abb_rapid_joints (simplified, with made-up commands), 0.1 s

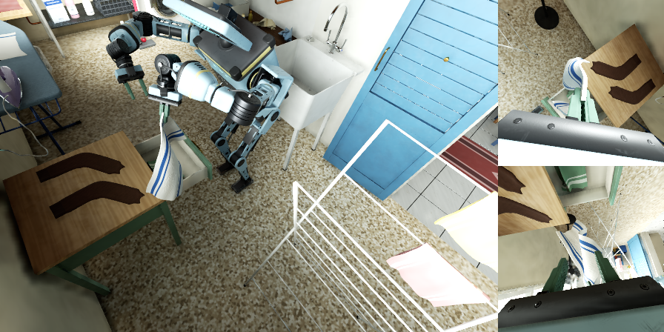R joints 129 46 -92 97 129 -55 -50, 547 -89 1044, 6 76 -64, -100 1 -8, 51. L joints 143 31 -89 99 87 -102 -72, 552 169 1103, 37 20 -91, 66 -74 10, 3. Torso joints 378. Base. Camera 796 889 1806, -43 -40 -81, -77 63 10
T_ROB_R: MoveAbsJ [128.7,45.5,-91.6,96.7,129.4,-54.6,-49.7], v10, fine, tool0;
T_ROB_R: g_MoveTo 50.7;
T_ROB_L: MoveAbsJ [142.9,31.3,-89.4,98.9,86.9,-102.0,-72.2], v10, fine, tool0;
T_ROB_L: g_MoveTo 3.2;
Set_torso [378.2];
Set_base [0.0,0.0,0.0];

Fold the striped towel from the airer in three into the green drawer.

T_ROB_L: MoveAbsJ [142.5,30.3,-88.8,98.2,87.4,-102.4,-64.2], v40, fine, tool0;
T_ROB_L: g_MoveTo 0.0;
Set_base [0.0,0.1,0.0];
